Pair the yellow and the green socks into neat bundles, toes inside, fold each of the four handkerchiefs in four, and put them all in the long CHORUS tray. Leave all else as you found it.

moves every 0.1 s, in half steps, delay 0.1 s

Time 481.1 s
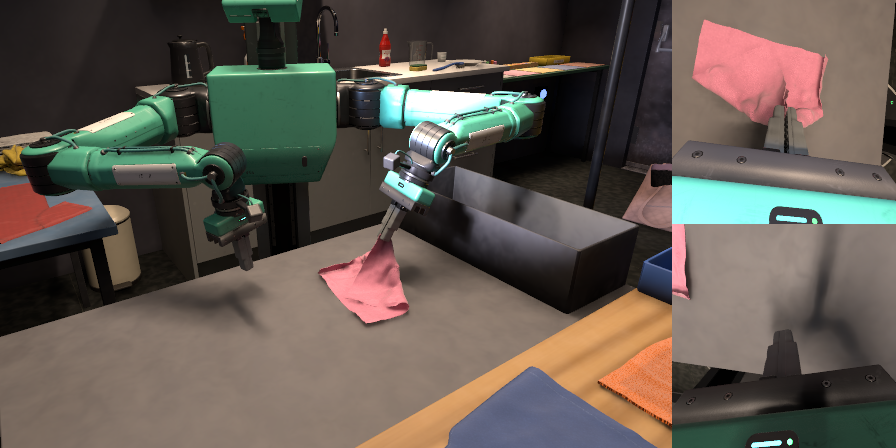C523 R453613468509599507436512424000e359565488 L521607484455588484451491587002e612558559

R536500508492468501500
R536500508492468501500
R534500508494468501500e539494489
R534500508494468501500e539488489
R534500510494468501500e539496491 Le501494496
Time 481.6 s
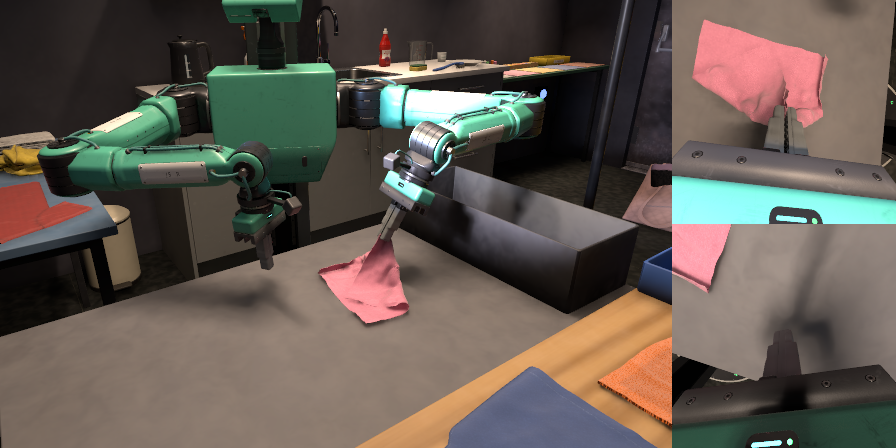C523 R463613469506600504460506409000e369564484 L521607484455588484451491587002e612558559

R532500511494468501500e535496492
R532500511494468501500e535498494 Le501494496
R532502511494468501500e533498494
R537500516496468499500
R540506519498468498500
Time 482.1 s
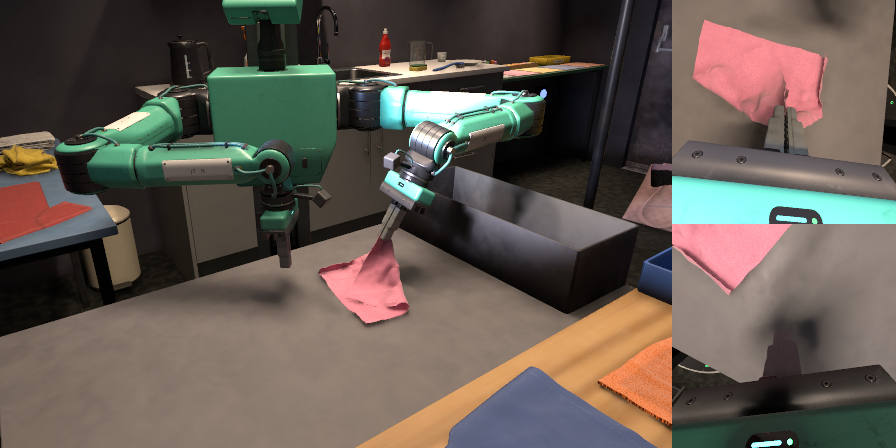C523 R473614472503600500491500400000e380562482 L521607484455588484451491587002e612558559

R544504519500468500500
R546506520500468500500
R546506520500468500500 L498498502
R544508521500468498500
R540508519500466498500
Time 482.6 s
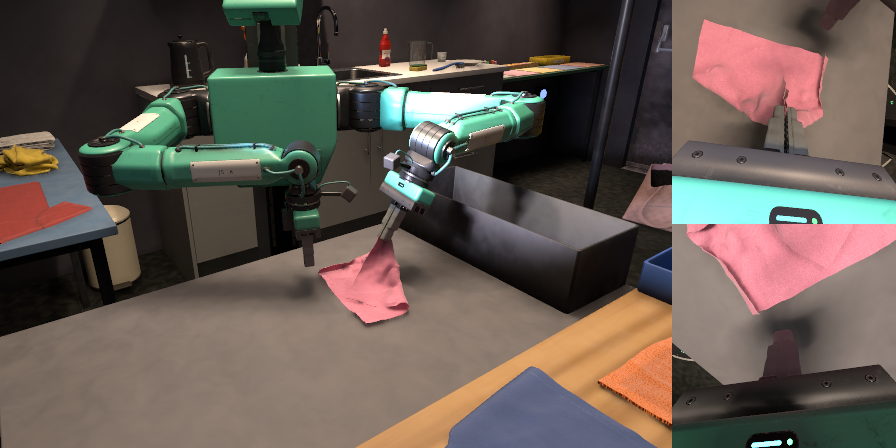C523 R484616476503600501517500401000e390563481 L521607484455588484451491587002e612558559

R536508518500466498500
R531508517500468498500
R527508516500470500500
R523512514498474500500
R519516515498478502500e529500503
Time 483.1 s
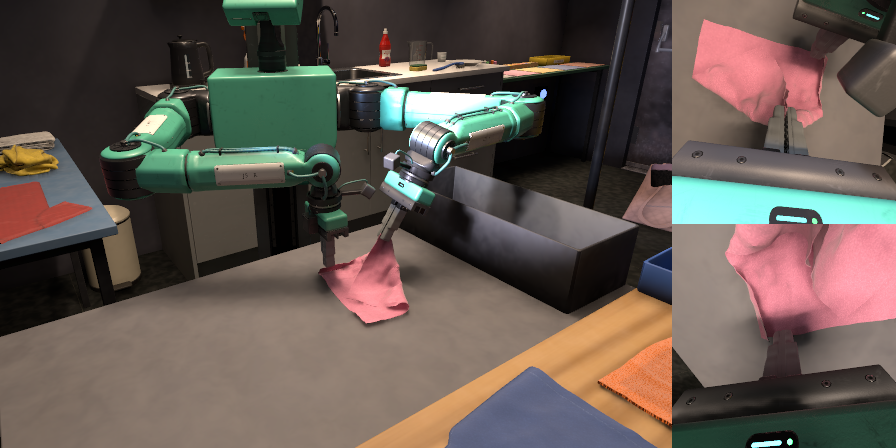C523 R494618480503600502545501411000e399565481 L521607484455588484451491587002e612558559

R515522514496484503500
R510522510496492503500
R505516507498496502500
hold
hold
